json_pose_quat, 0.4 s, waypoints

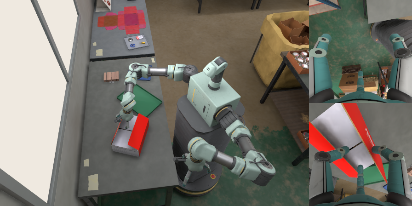R 534 -222 1017, 15 -13 -98, -20 -98 10, 63, tips 0 -39 146, 34 20 147, -34 20 147. L 383 344 1241, 0 0 -100, 0 -100 0, 142, tips 0 82 147, 71 -41 147, -71 -41 147. Base. Camera 747 658 2345, -28 -56 -78, -89 45 -1
{"right": {"position": [0.534, -0.222, 1.017], "rotation": [0.058, 0.991, -0.094, 0.080], "gripper": 0.063, "thumb": [0.000, -0.039, 0.146], "index": [0.034, 0.020, 0.147], "middle": [-0.034, 0.020, 0.147]}, "left": {"position": [0.383, 0.344, 1.241], "rotation": [0.000, -1.000, 0.000, 0.000], "gripper": 0.142, "thumb": [0.000, 0.082, 0.147], "index": [0.071, -0.041, 0.147], "middle": [-0.071, -0.041, 0.147]}, "base": [0.000, 0.000, 0.000]}

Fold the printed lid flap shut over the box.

{"right": {"position": [0.494, -0.185, 0.971], "rotation": [0.064, 0.990, -0.094, 0.088], "thumb": [0.000, -0.040, 0.146]}, "left": {"position": [0.383, 0.344, 1.240], "rotation": [0.001, -1.000, 0.000, -0.001]}}
